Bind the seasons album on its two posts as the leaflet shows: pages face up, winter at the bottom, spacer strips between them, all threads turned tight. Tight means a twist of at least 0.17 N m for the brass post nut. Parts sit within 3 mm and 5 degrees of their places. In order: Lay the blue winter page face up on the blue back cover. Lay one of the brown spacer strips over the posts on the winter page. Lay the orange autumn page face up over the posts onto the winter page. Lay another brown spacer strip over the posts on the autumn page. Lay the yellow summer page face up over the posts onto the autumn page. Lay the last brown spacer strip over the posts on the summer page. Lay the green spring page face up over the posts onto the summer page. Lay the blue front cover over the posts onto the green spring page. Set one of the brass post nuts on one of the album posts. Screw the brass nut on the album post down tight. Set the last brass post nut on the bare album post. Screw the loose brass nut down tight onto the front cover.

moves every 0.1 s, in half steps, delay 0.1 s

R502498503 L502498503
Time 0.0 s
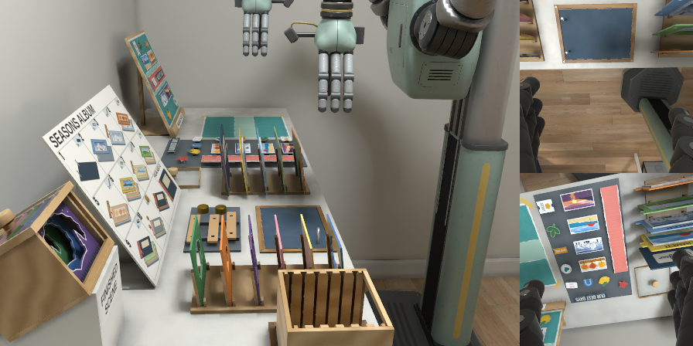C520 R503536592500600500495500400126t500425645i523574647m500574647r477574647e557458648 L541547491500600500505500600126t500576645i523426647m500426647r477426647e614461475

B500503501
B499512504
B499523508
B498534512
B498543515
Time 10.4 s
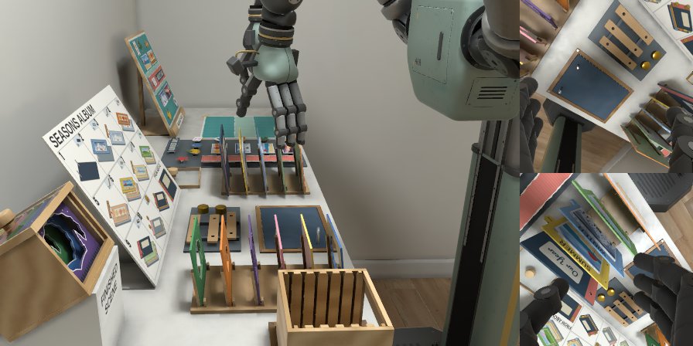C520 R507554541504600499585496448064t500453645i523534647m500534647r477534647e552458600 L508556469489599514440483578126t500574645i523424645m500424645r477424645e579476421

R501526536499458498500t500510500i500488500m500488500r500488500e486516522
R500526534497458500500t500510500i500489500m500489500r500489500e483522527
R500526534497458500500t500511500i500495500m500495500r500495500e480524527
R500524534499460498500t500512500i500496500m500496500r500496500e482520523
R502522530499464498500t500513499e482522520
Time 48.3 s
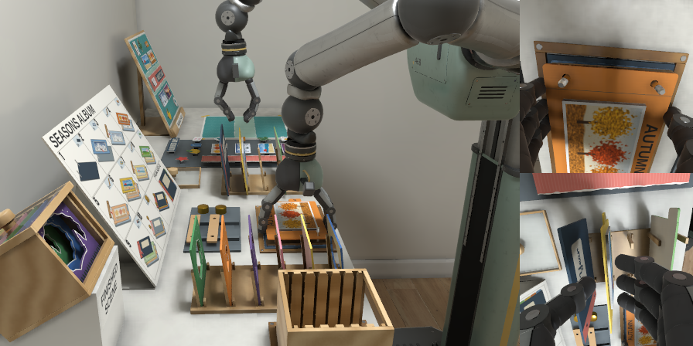C520 R493574553507600500600493504020t500480645i523518646m500518647r477518646e540473604 L525610472499600502400499494115t500568645i523436646m500436646r477435647e565503420

L502506503
hold
L501498502
L503498500
Lt500484503m500509502r500506501
hold
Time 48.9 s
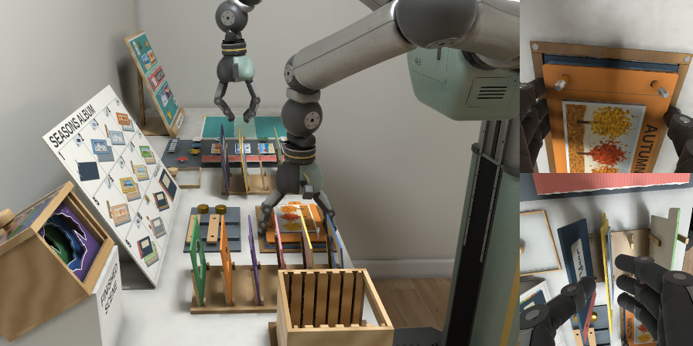C520 R493574553507600500600493504020t500480645i523518646m500518647r477518646e540473604 L525611473499600502400499494115t500568645i523435646m500436646r477435647e564504420

L501498502
hold
Lt500486503i500506501m500509502r500506501
R502508503 Lt500494502i500503501m500504501r500503501
R502522503e484528504 L503496500t500501500i500500501m500499500r500499500
R504538502e477540506 L503494500i500499500
R504550502m500499500 L501494502i500499500m500499500r500499500
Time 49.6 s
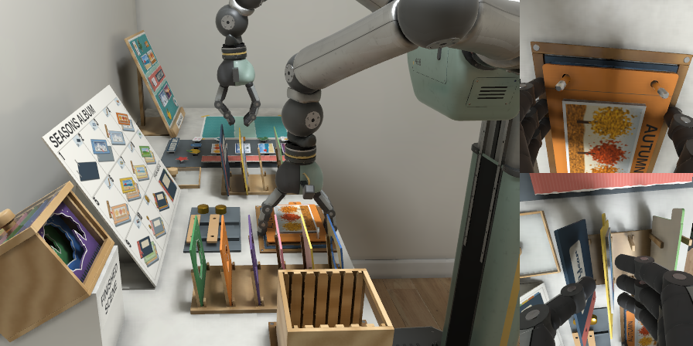C520 R493577553507600500600493504020t500480645i523518646m500518647r477518646e538475604 L525611472499600502400499494118t500570645i523434647m500434646r477434646e564504420

R504544502t500504500i500496500m500495500r500497500 L502494503t500501500i500499500m500499500r500499500
R505530504t500505500i500495500r500496500 L502494503t500502500i500498500m500498500r500498500
R506514501m500494500 L501484502t500505500i500494500m500494500r500494500
Rt500505500i500495500m500494500r500496500 L501470502t500505500i500493500m500493500r500494500
Rt500505500i500495500m500494500r500496500 L498454501500504500500t500503500
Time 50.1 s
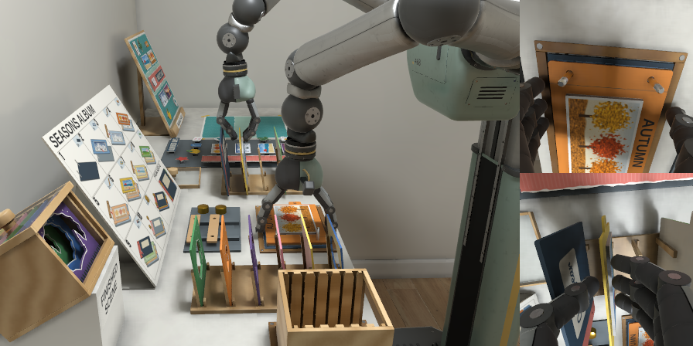C520 R494586553507600500600493504011t500484645i523513647m500513647r477515646e535482605 L525608472499600502400499494126t500574645i523429646m500429646r477429646e565503420

Rt500505500i500495500m500494499r500496500 L491442501500512500500i500499500
R502498503t500505500i500495500m500494499r500496500 L475450503498528501500
Rt500505500i500495500m500496500r500496500 L459470505497544500500
Rt500499500i500495500m500499500r500496500 L447488506499556498500
Rt500499500r500496501 L442496505500562500500e468486541
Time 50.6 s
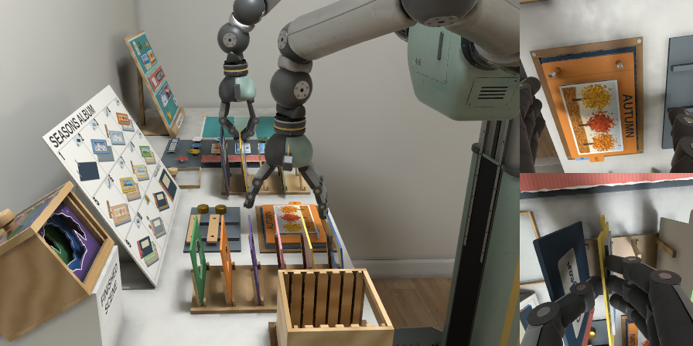C520 R494586553507600500600493504000t500489645i523507647m500507647r477509646e535482605 L518597473500600502402499520126t500575645i523427646m500426646r477427646e565497422

R500490503i500499499m500500499r500496500 L441500503498564501500
R498476501t500510496i500495498m500494498r500497499 L441500503498566501500
R496452501t500522489i500488494m500488495r500491495 L442500505498564501500
R494430502t500531481i500482491m500482491r500485491 L442500505498564501500e466514539
R496416501t500530480i500482490m500482490r500485491 L442500505498566501500
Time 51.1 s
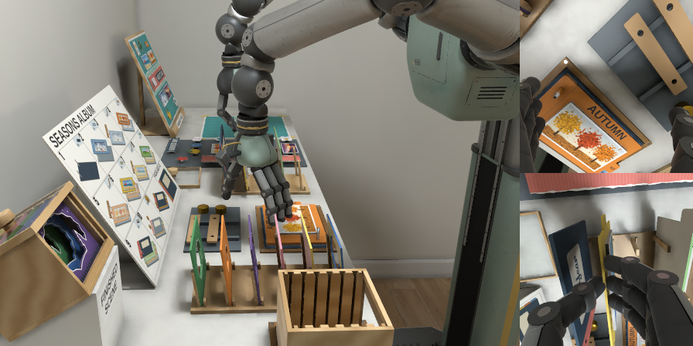C520 R492579553507600500600493504000t500491644i523506647m500506647r477506646e536479605 L501598473500600501431499572126t500575645i523427646m500426646r477427646e556495433

R496408501t500529481m500482491r500485492 L442500502498566501500
R498406501 L444498504498564501500e470516544
R501408502 L446500504500560500500e471518545
R504426502t500528482m500481491 L458500503500548500500
R504448502 L472498503500534503500
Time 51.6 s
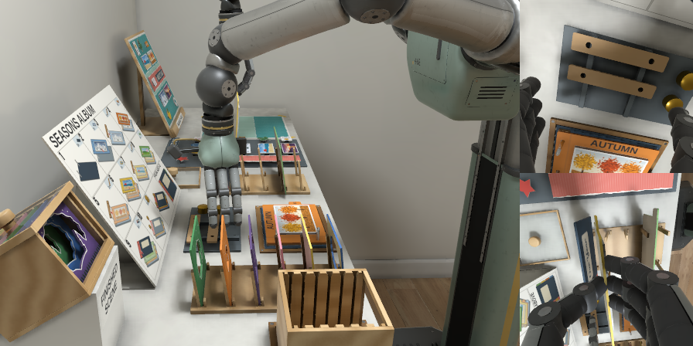C520 R491554553507600500600493504000t500492644i523505646m500506646r477506646e544468603 L485598474500600500483500598126t500575645i523427646m500426646r477427646e548498444

R504472502 L487498502500518503500e491510514
R503488500 Le493512507
hold
L503498500500500500500
hold
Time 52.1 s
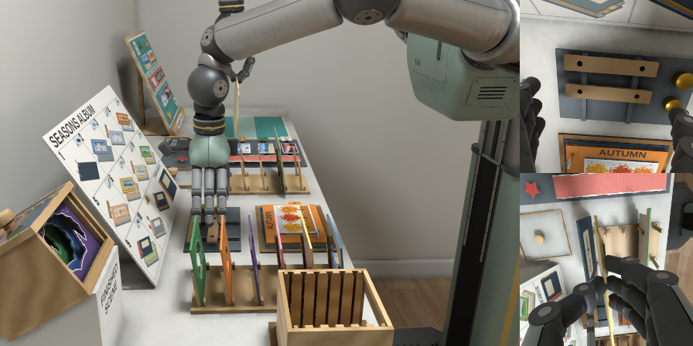C520 R491549553507600500600493504000t500492644i523505646m500506647r477506646e546464601 L482598474500600500494500600126t500575645i523427646m500426646r477427646e547499448

L504498502
R506498498498502497500 L504504502
R509496496495506489500 L503512500
R516494491491512477500 L501526502500502500500
R521492485487518468500i500482491m500481490 L501538502
R526494481482522461500 L501542502499502498500
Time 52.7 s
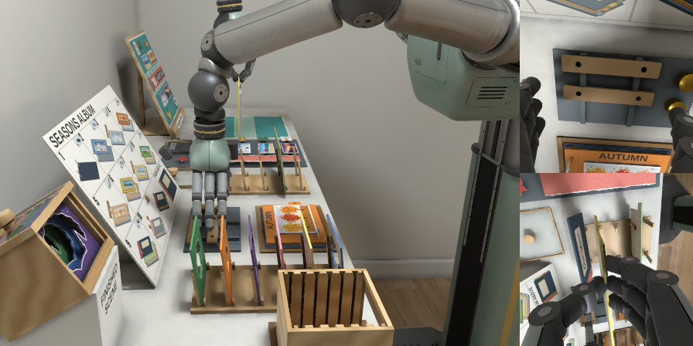C520 R493549552516599496599484500000t500492644i523505646m500506647r477506646e545466600 L482601474500600500495500600126t500575645i523427646m500426646r477427646e546500448

R528498480480522458500e478530484 L501538502t500499500i500501500m500502500r500502500e489542505
R529506482480522458500e477534492 L502528503t500495500i500505500m500506500r500505500
R532512482481522457500e473542510 L504518499t500492500i500508500m500509500r500508500
R533518481480524455500 Lt500490500i500510500m500510500r500510500
R533524481478524456500 L504500502t500489500i500510500m500510500r500511500
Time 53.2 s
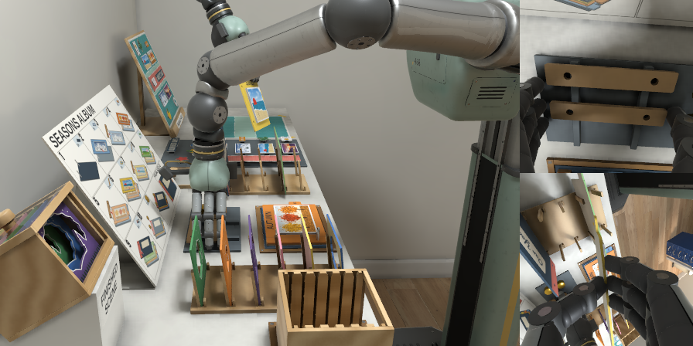C520 R501549545548583472584447487000t500492644i523505647m500506647r477506646e539474599 L482611474501600500496500600121t500571645i523432647m500432646r477432646e544508449

R533530481478524456500t500527483m500480489 Lt500498500i500506500m500502500r500502500
R530532481478522456500e468594555 Lt500498502i500500501m500505502r500500501
R532534479480522458500e475604565 Lt500492503i500501501m500509503r500501501
R535532480481524457500e483618569 Lt500487504i500502502m500511503r500505502
R535528480480524455500 Li500504501m500510502r500505501
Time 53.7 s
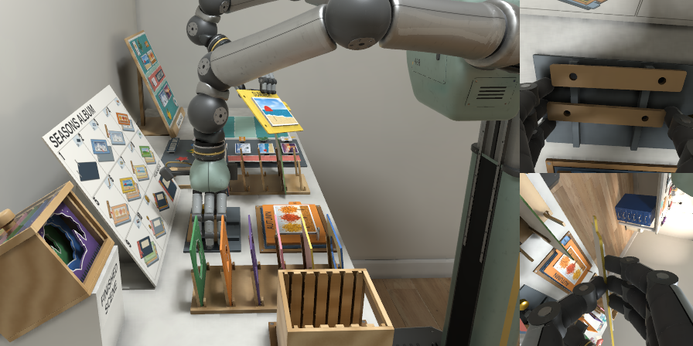C520 R509557539567551446552416485000t500492644i523505647m500506647r477506646e530497615 L482611474500600499496501600116t500568645i523439647m500434646r477439647e544508448

R534524478478524456500 Lt500486502i500506500m500514502r500506500
R534522478480524458500 Li500506500m500515502
R532518479481522460500 Lm500517502
R525512484484518467500 L503494500t500486501m500520502
R517508490489512478500 L503484500r500503500
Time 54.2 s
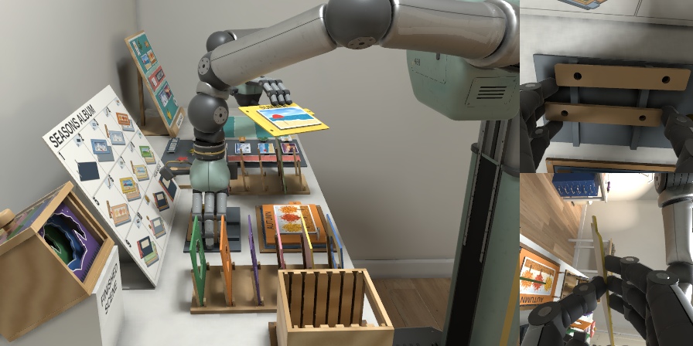C520 R517563533566512426511401495000t500492644i523505647m500506647r477506646e534537631 L482610474500600499496501600115t500565646i523444648m500432645r477446648e544508448

R513502493493508487500 L510470497501492502500t500487501i500503500m500519503
L521460495501480502500
R504498499 L540460491500458500500
L559468489500438500500
L571476486500426500500
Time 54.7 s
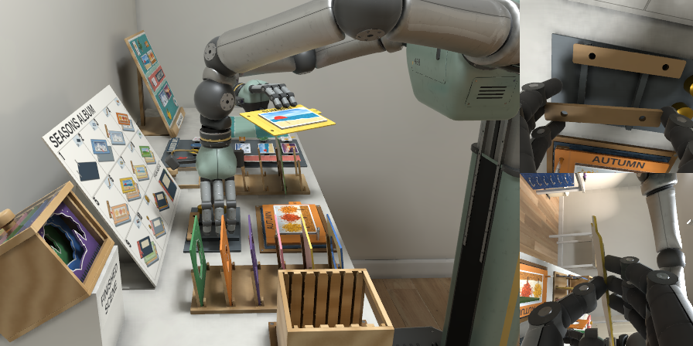C520 R519564531562500421500400499000t500492644i523505647m500506647r477506646e539548634 L486603474500600500479500598114t500565645i523448648m500432645r477448648e548504442

L577478484500420500500e538496443
Rm500479488 L580484484500418500500e540486449
L578490485500416500500e537492456
L578498485500416500500e536492461
L578504485500418500500e536496464
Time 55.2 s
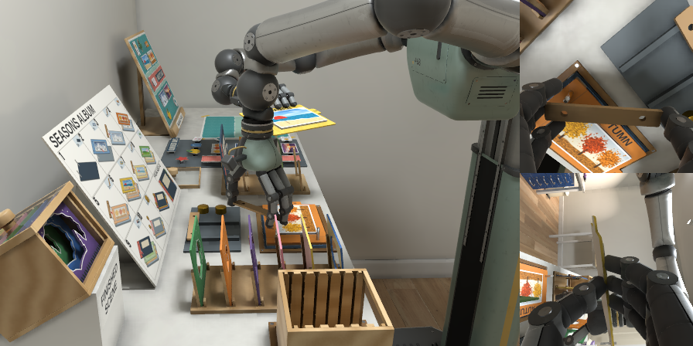C520 R519564531562500421500400500000t500492644i523505647m500505646r477506646e539548634 L507599470499600500418500558114t500565645i523448648m500432645r477448648e559502426

L571508488500426500500
L561512488500436500500
L541512492500454497500
L522510496500476497500
L510506500500492500500
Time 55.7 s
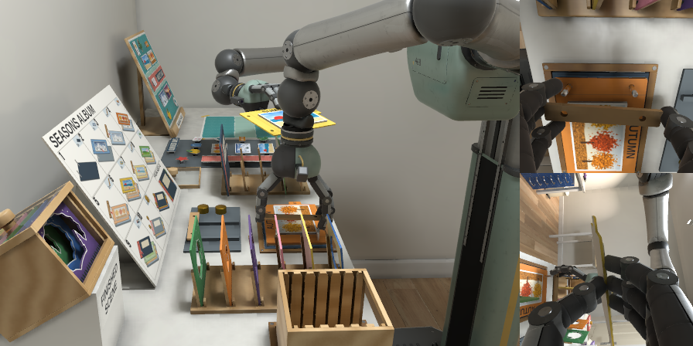C520 R520564531562500421500400499000t500492644i523505647m500505646r477506646e539548634 L523601466500600500400500499114t500565645i523448648m500432645r477448648e569503416

L504500502500498500500
hold
Rt500526484i500481490r500485493
hold
L502500499t500488502m500521503
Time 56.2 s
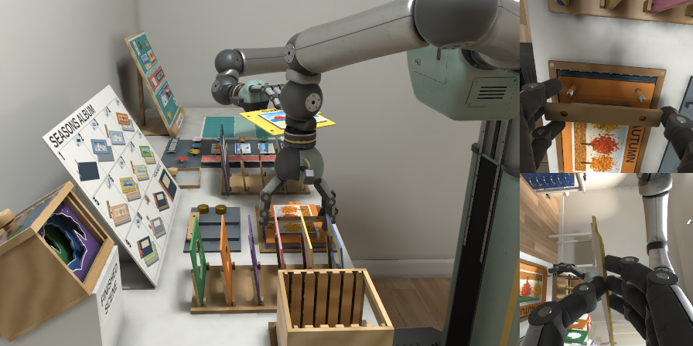C520 R519564531562500421500400500000t500492644i523505646m500505646r477506646e539548634 L524602466500600500400500495114t500565645i523448648m500432645r477448648e569504416

L501500494
L501502492
L501502492
L503500493
L503500493
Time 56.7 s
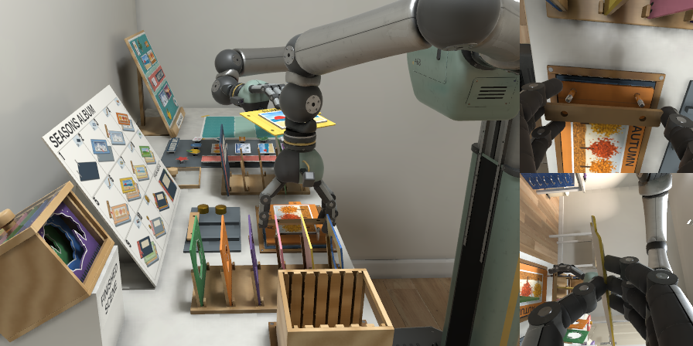C520 R519564531562500421500400500000t500492644i523505646m500505646r477507646e539548634 L524603465500600500400500495114t500565645i523448648m500432645r477448648e570505415

L501500492498500501500
L501502492
Ri500482490m500478487 L502502496
L502502499
L503504500
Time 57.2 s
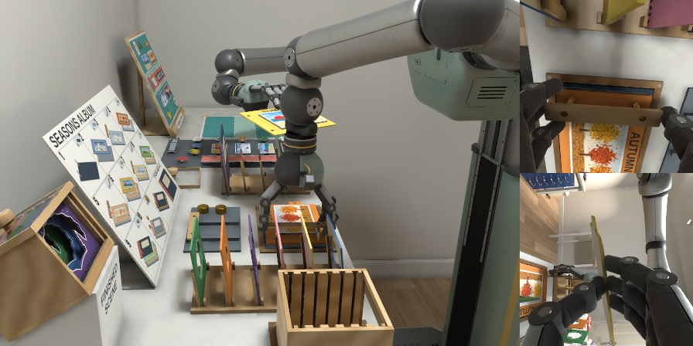C520 R519564531562500421500400499000t500492644i523505646m500505646r477507646e539548634 L524604463500600499400500495114t500565645i523448648m500432645r477448648e570505414

L504508502
L504508502
L501508502
L501510502
L503510500
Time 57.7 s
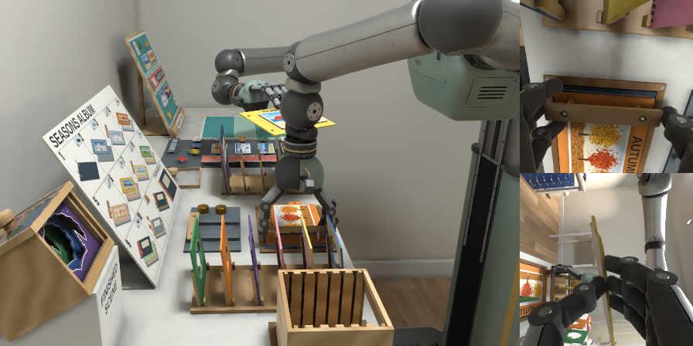C520 R519564531562500421500400499000t500492644i523505646m500505646r477507646e539548634 L524606463500600499400500495114t500565645i523448648m500432645r477448648e570506415

L503508500
L503508500
hold
hold
Lm500522503
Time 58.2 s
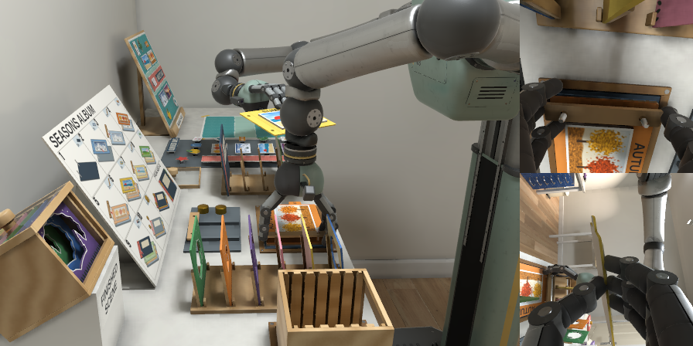C520 R519564531562500421500400500000t500492644i523505646m500505646r477507646e539548634 L524608463500600500400500495114t500565645i523448648m500433645r477449647e570508415

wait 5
Rt500526485m500477486 L501498502t500492501m500514503
L501496502t500498500m500503501
L501494502t500501500i500499500m500499500r500499500
L503494500
L503494500t500501500i500498500m500499500r500498500
L501492502i500498500r500498500
L502480503t500503500i500495500m500497500r500495500
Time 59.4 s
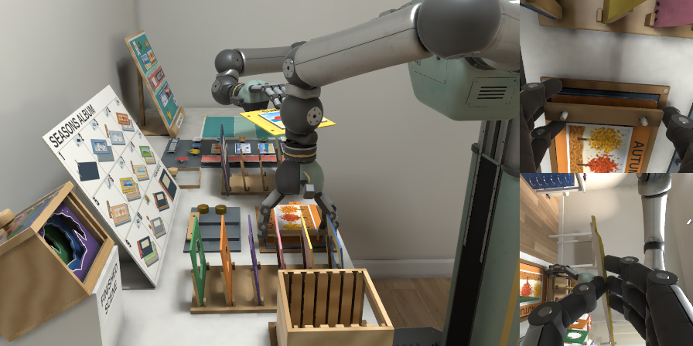C520 R519564531562500421500400500000t500492644i523505646m500505646r477506646e539548634 L524607463500600499400500495119t500567644i523447648m500430645r477447648e570507415

L504462505501504502500t500505500i500489500m500495501r500489500
L503434508502512503500t500507500i500486499m500494501r500484499e511460502
L503412510502520503500t500506501i500486499m500494499r500484499e515438507
L501398512501530504500t500507499i500487498m500494498r500486498e521436505
L499394513502538506500i500491498m500497498r500492498e526434506
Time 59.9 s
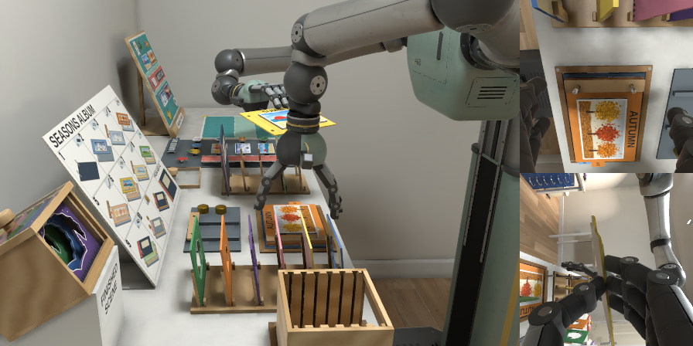C520 R519564531562500421500400500000t500492644i523505646m500505646r477506646e539548634 L524591464498600501400498506126t500575645i523430647m500423645r477429647e573499414

L498394511503540508500m500499500e530434508
L498394511502542506500m500502501e531436509
L497400517504542505500e526440516
L491410529504540505500m500503502e514450519
L486436552504536505500m500502501e489464530
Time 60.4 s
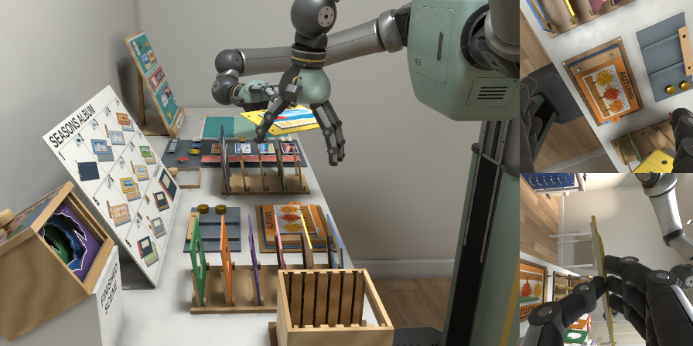C520 R519564531562500421500400500000t500492644i523505646m500505646r477506646e539548634 L523563469492600506410490543126t500578643i523424645m500422644r477424645e582481416

L482460577504532505500e469470542
L476478594502530506500
L475486602502530506500
L475488602504530505500
L476488594504528505500
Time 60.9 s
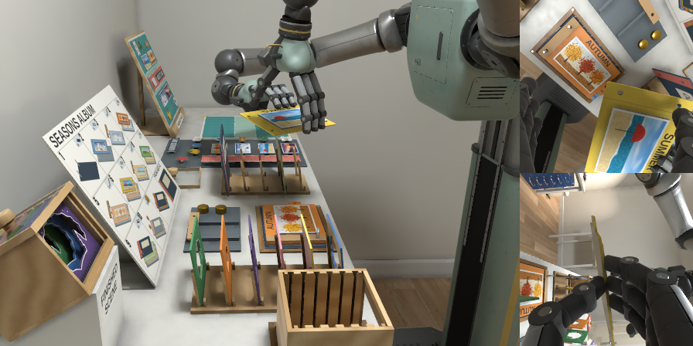C520 R519564531562500421500400500000t500492644i523505646m500505646r477506646e539548634 L517555491490599510428485568126t500579643i523424645m500423645r477424645e575473427

L484492571504522505500
L491494546502514503500e481492531
L497496520
hold
hold
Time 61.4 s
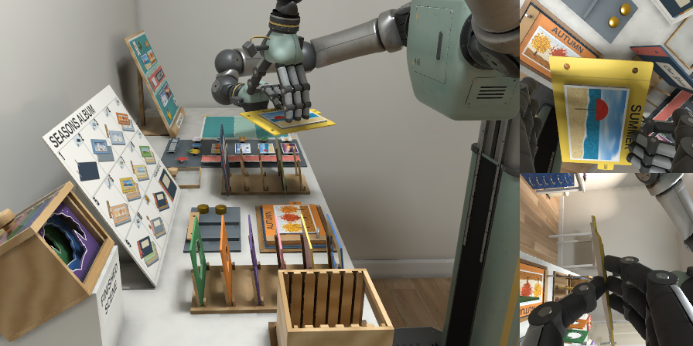C520 R519564531562500421500400500000t500492644i523505646m500505646r477506646e539548634 L513553505489599513439483578126t500579643i523424645m500423645r477424645e567470438

hold
Rt500525486r500486493
hold
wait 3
L505508496501500502500t500497501i500502501m500502501r500502501
L505518494500498503500t500495502r500501501
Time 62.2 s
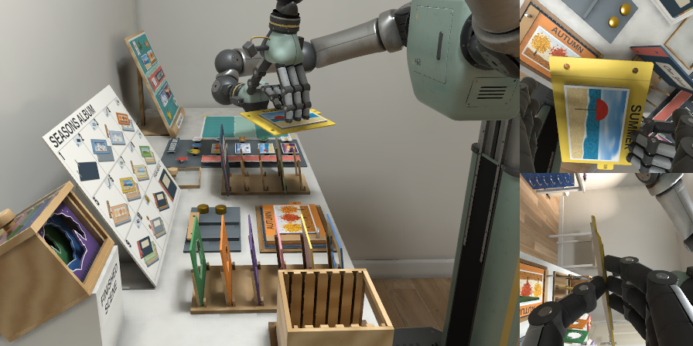C520 R519564531562500421500400500000t500492644i523505646m500505646r477506646e539548634 L513553505489598514439482577126t500579643i523424645m500424645r477424645e567470438

L504530495500496503500t500498501
Rm500476485 L502536496500496503500t500497501i500503501m500503501r500503501
L502532499500498503500t500495501i500506501m500506501r500507501
L501520502t500491500i500509500m500509500r500510500
L501508502t500490500i500510500m500511500r500510500
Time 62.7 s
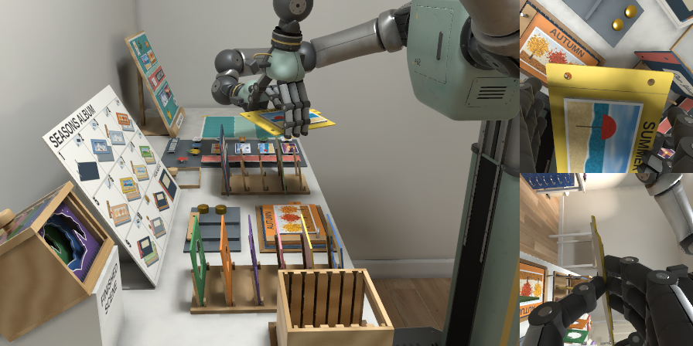C520 R519564531562500421500400500000t500492644i523505646m500505646r477506646e539548634 L513562504486598513438481576126t500573645i523430647m500429647r477430647e566474436

L503502500t500497501i500499500m500500501r500499500
Lt500495502i500500501m500500501r500500501
Lt500489504i500503502m500503502r500504502
Lt500487504i500506502m500506502r500506502
Lt500487502i500507501m500507501r500507501
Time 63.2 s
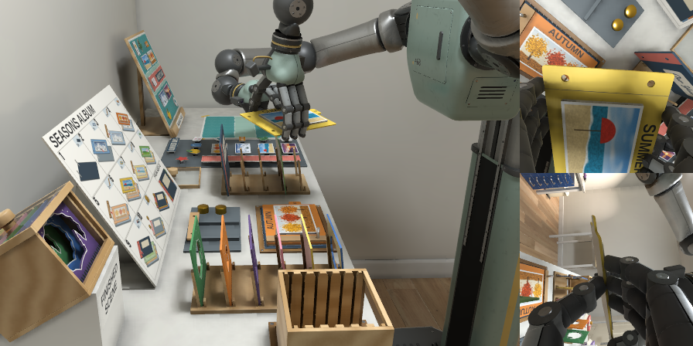C520 R519564531562500421500400499000t500492644i523505646m500505646r477506646e539548634 L513563504486598513438481576116t500567646i523433648m500433648r477433647e565475436

Lm500507501
hold
Rt500520490i500486493m500482489r500489495
R503496500t500507497i500495498m500493497r500496498 L503498500
Rt500499500i500501500m500501500r500501500 L503496500
R503494500 L503494500
Rt500499500r500501500 L503494500
R504494499i500500499m500500499 L503494500
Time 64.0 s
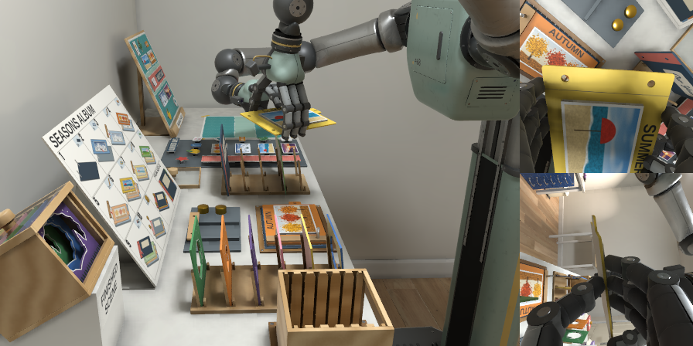C520 R519563531562500421500400500000t500490644i523507647m500507647r477508647e539548634 L513562504486598513438481576115t500567646i523434647m500434647r477434647e565474436

Rt500497499i500503499m500502499r500503499
R503494500t500493500i500509500m500509500r500507500 L501494502
Rt500488500i500512500m500511500r500509500
R503494500t500491500i500509500 L503494500
R501494502t500496500m500504500 L503496498
